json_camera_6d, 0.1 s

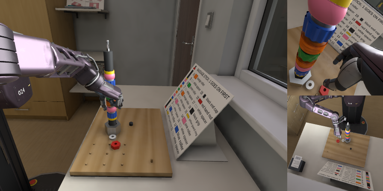R -114 42 621, -7 82 56, 97 -7 22, 25, tips 13 13 105, 13 65 106, 5 36 62, -8 34 55, -18 33 50. Base. Camera 472, 2 -91 -41
{"arm": {"position": [-0.114, 0.042, 0.621], "rotation": [-0.224, -0.563, 0.796, 0.972, -0.071, 0.223], "gripper": 0.025, "thumb": [0.013, 0.013, 0.105], "index": [0.013, 0.065, 0.106], "middle": [0.005, 0.036, 0.062], "ring": [-0.008, 0.034, 0.055], "little": [-0.018, 0.033, 0.050]}, "base": [0.000, 0.000, 0.000]}

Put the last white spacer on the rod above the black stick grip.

{"arm": {"position": [-0.119, 0.090, 0.649], "rotation": [-0.168, -0.512, 0.843, 0.985, -0.046, 0.169], "gripper": 0.024, "thumb": [0.013, 0.014, 0.105], "index": [0.013, 0.065, 0.106], "middle": [0.005, 0.037, 0.062], "ring": [-0.008, 0.034, 0.055], "little": [-0.018, 0.033, 0.050]}, "base": [0.000, 0.000, 0.000]}
